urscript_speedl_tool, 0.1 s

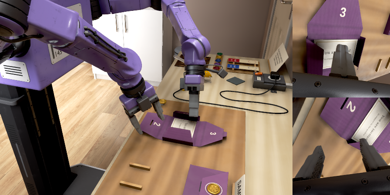R 2 468 664, 31 94 10, 84 -33 43, 70. L 147 477 726, -4 89 -46, -33 -45 -83, 0. Base. Camera 551, -1 50 87, 100 2 0

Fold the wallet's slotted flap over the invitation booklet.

speedl(in_tool([0.089, -0.045, 0.004, 0.16, 0.07, 0.65]), a=5) # right
rq_move(65) # right
speedl(in_tool([0.022, 0.005, 0.043, -0.06, -0.23, -0.11]), a=5) # left
rq_move(255) # left
set_base([0.000, 0.000, 0.00])
